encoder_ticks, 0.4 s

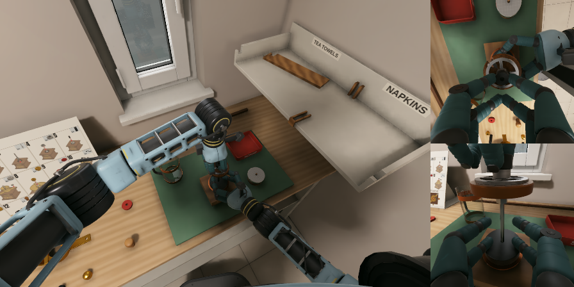R joints -15 16 -25 87 -14 13 111, 451 -82 99, 84 50 -20, 51 -86 0, 31, tips 19 -24 131, 19 23 131, -19 24 131, -19 -23 131. L joints 57 -1 -72 71 -128 94 -104, 454 -60 198, 1 0 -100, -98 -19 -1, 14, tips 18 15 130, 19 -16 131, -19 -5 128, -19 5 128. Torso joints 888. Base. Camera 122 -12 760, 59 -10 -80, -16 -99 0
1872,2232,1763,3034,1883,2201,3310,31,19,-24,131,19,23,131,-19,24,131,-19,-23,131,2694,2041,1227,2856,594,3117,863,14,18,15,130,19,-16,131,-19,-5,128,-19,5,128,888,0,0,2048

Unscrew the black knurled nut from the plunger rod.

1878,2229,1761,3018,1882,2197,3309,31,19,-24,131,19,24,131,-19,25,131,-19,-26,133,2633,2005,1295,2861,506,3168,1387,0,19,-4,122,19,13,116,-19,13,117,-19,-13,117,887,0,0,2048
